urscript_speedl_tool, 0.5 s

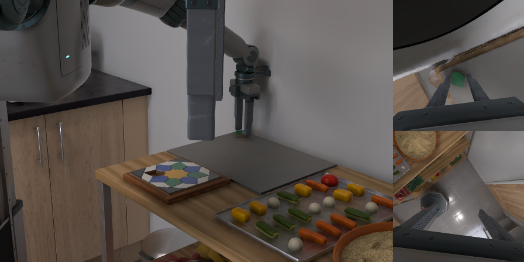R 12 155 550, 0 100 0, -10 0 -100, 128. L 165 594 1814, 0 100 0, 43 0 -90, 53. Base. Camera 1487, 0 32 95, 100 -1 0

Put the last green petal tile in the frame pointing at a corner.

speedl(in_tool([0.000, 0.000, 0.000, 0.00, 0.00, 0.00]), a=5) # right
rq_move(0) # right
speedl(in_tool([0.000, 0.000, 0.004, 0.00, -0.01, 0.00]), a=5) # left
rq_move(172) # left
set_base([0.000, 0.000, 0.000])
